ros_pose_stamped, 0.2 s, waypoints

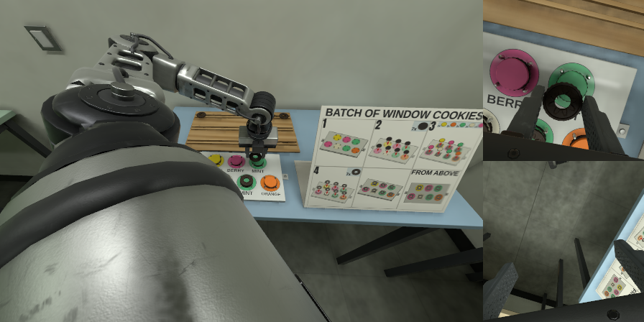R 305 -152 400, 0 0 -100, 0 100 0, 110. L 338 370 66, 11 16 -98, 82 -57 0, 43. Base. Head 57 50. Camera 82 65 500, 35 54 -77, 84 -54 0
right_pose: {position: {x: 0.3051, y: -0.1524, z: 0.4002}, orientation: {x: 0.000, y: 1.000, z: 0.000, w: 0.000}}
right_gripper: {position: 0.1100}
left_pose: {position: {x: 0.3380, y: 0.3702, z: 0.0660}, orientation: {x: -0.883, y: -0.459, z: -0.085, w: 0.046}}
left_gripper: {position: 0.0433}
base: {forward: 0.0000, left: 0.0000, turn_left: 0.000}
head: {pan: 0.995, tilt: 0.872}

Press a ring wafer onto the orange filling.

right_pose: {position: {x: 0.3052, y: -0.1525, z: 0.4003}, orientation: {x: 0.000, y: 1.000, z: 0.000, w: 0.000}}
left_pose: {position: {x: 0.3367, y: 0.3186, z: 0.0650}, orientation: {x: -0.883, y: -0.459, z: -0.084, w: 0.045}}
left_gripper: {position: 0.0383}
base: {forward: 0.0001, left: 0.0000, turn_left: 0.000}
head: {pan: 0.994, tilt: 0.872}
